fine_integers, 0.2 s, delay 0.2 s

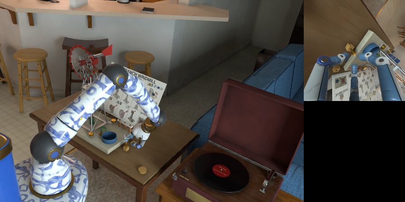R 517 -104 90, 14 57 -81, 17 79 59, 27, tips 0 -24 146, 18 10 145, -18 10 146. Base. Camera -540 -582 1009, 81 29 -51, 39 -92 8
51694,-10439,8987,3099,28906,9416,2710,0,-2363,14599,1803,1012,14530,-1756,1028,14554,0,0,0

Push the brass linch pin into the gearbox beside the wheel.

51698,-10368,6950,3518,28801,9919,3180,0,-2371,14676,2110,1176,14646,-2038,1254,14668,-6,-4,2
